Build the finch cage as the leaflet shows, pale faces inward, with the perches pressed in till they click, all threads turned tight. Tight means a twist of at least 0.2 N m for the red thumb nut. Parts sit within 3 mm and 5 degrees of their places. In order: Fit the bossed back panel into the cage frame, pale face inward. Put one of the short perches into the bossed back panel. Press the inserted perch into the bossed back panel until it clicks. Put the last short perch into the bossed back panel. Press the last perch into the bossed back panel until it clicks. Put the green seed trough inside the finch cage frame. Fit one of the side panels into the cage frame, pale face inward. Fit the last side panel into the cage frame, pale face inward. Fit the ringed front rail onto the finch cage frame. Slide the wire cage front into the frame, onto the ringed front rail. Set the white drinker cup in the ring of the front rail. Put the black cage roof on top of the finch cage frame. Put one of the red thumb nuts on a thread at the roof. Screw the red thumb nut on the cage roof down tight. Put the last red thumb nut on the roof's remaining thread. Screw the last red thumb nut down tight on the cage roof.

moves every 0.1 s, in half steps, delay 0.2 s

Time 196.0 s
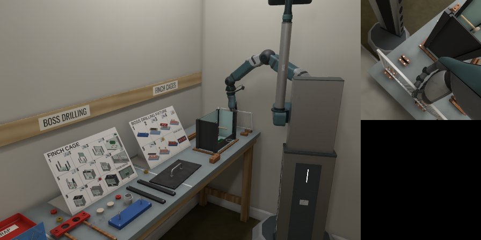C518 R600657782538581544463557426000t514532624i522547618m504546616e637552726

R489394468497486499500i499496498m502495497
R489392463497482499500t501522492
R489392463495478498500
R489392463495478498500t499521492i499496498m501495498
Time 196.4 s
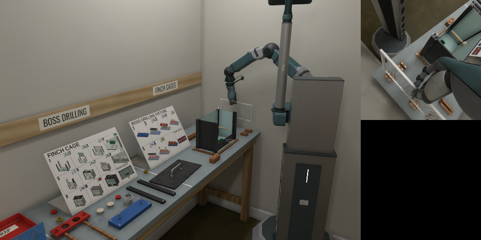C518 R597637776535582546469556423000t515532624i523548619m504546616e639541719

R489394463495480498500
R488394460495478498500
R486396454495474498500t501520492i499497498m498492495
R485406441493466499500i499498499
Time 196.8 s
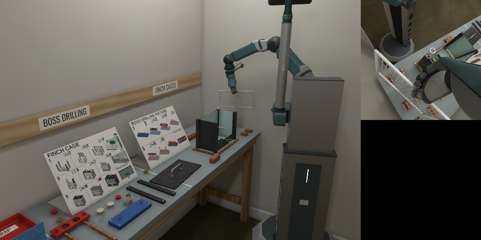C518 R594614768529583548482554418000t515533624i523548619m507548618e643531711

R479420428490458497500m498493496
R473448412490448496500
R469474403488442496500i499498499
R469494398486440497500
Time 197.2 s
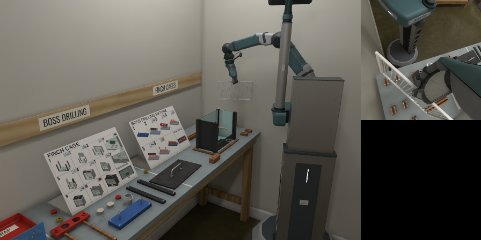C518 R590595755516585550506549413000t515534624i523549619m506547618e646524702

R469504398485438495500
R468510401485438495500
R469510403485438495500
R469510404485440495500
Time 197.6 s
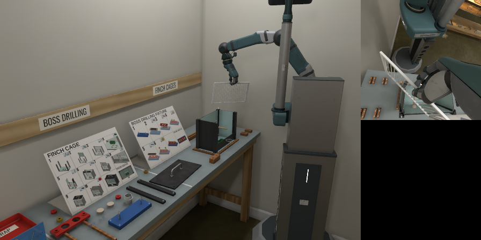C518 R582595733497590544546540421000t515534623i522550619m505547617e646521692

R470508411485442495500
R475508428487452495500
R481506447490464496500
R489502474495480498500
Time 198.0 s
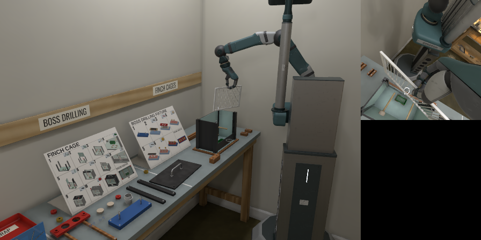C518 R575597712484594529577531444000t515534623i522550619m505547617e643521685

hold
hold
hold
hold
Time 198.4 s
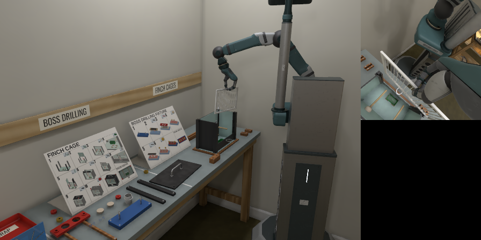C518 R573598706482595524584527453000t515534623i522550619m505547617e640521682

R502500499500500500500
R503500501
hold
hold
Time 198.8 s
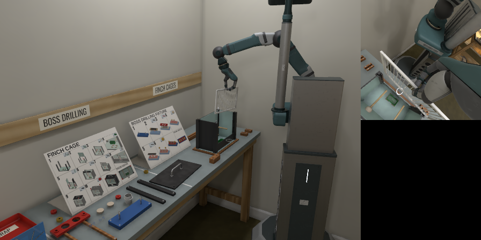C518 R573598706482595524584527452000t515534623i522550619m505547617e640521682

R500498500
hold
R501500508498496501500
R504506526492486501500
